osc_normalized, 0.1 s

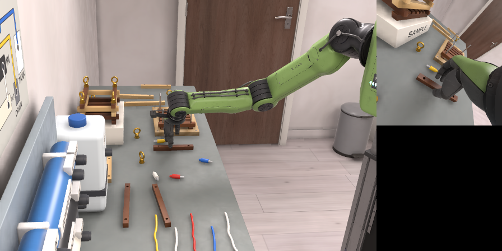R 423 -580 35, -2 -1 -100, -40 -92 1, 28, tips 15 25 124, 24 69 125, 6 69 125, -10 40 66. Base. Camera 1125 652 784, -48 -76 -43, -86 51 5

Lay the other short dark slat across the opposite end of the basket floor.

[0.000, 0.001, -0.036, 0.004, -0.012, 0.000, 0.41, 0.000, 0.000, 0.000, 0.000, 0.000, 0.000, 0.000, 0.000, 0.000, 0.000, 0.000, 0.000, 0.000, 0.000, 0.000]
